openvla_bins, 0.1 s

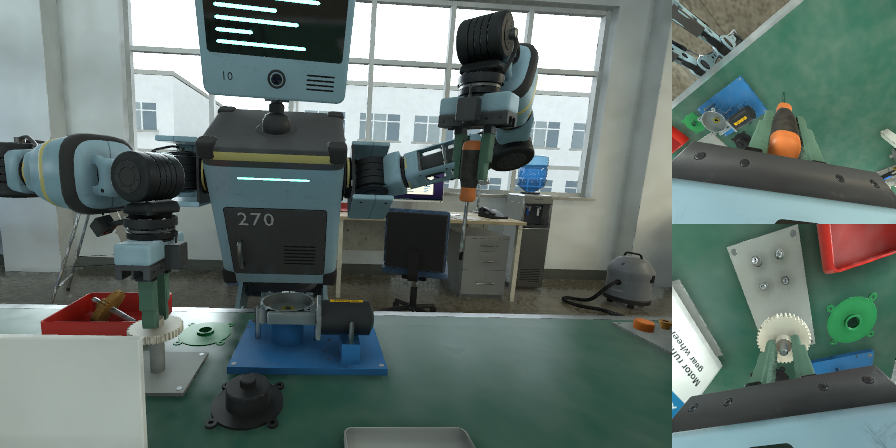R -273 139 514, -3 99 15, -3 -15 99, 21. L 226 -87 570, -5 99 16, 72 14 -68, 29. Base. Camera 318, 4 -99 -15

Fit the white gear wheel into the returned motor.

129 112 126 128 128 128 0 128 128 128 128 128 128 1 128 128 128
